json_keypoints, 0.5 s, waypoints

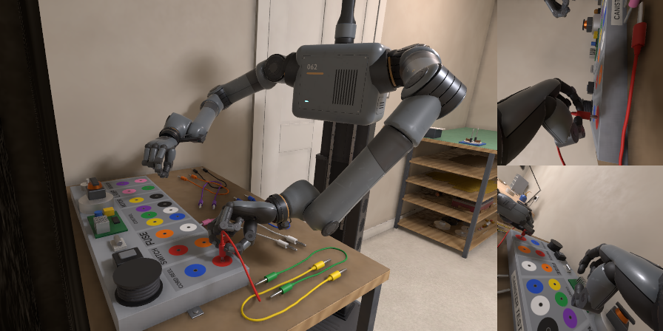R 595 -277 137, 44 24 -86, 77 39 51, 9, tips 17 28 108, 26 64 109, 6 44 75, -13 40 67. L 681 25 73, 84 5 -55, -33 84 -43, 0, tips 14 -34 107, 25 -56 109, 6 -45 63, -14 -43 57. Base. Camera 1086 384 408, -78 -56 -28, -60 80 4
{"right": {"points": [541.7, -306.5, 240.1, 583.7, -282.8, 129.3, 606.1, -271.5, 144.0], "thumb": [17.3, 28.5, 108.0], "index": [25.5, 64.2, 109.1], "middle": [5.6, 43.8, 75.1], "ring": [-13.1, 40.1, 67.2]}, "left": {"points": [580.6, 18.9, 138.2, 677.6, 33.6, 68.3, 684.2, 16.8, 76.9], "thumb": [13.5, -34.3, 107.1], "index": [24.7, -55.7, 108.9], "middle": [5.6, -45.1, 63.1], "ring": [-13.5, -42.6, 56.6]}, "base": [0.0, 0.0, 0.000]}

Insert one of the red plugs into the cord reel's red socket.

{"right": {"points": [541.8, -306.5, 240.2, 583.8, -282.8, 129.3, 606.1, -271.5, 144.0], "thumb": [17.4, 28.4, 107.3], "index": [25.4, 64.0, 109.0], "middle": [5.6, 43.9, 75.2], "ring": [-12.9, 39.9, 66.9]}, "left": {"points": [580.8, 19.9, 103.6, 676.6, 34.1, 32.2, 683.4, 17.3, 40.7], "thumb": [20.0, -51.9, 98.5], "index": [23.7, -39.2, 98.4], "middle": [5.6, -44.9, 62.5], "ring": [-13.6, -42.6, 56.8]}}
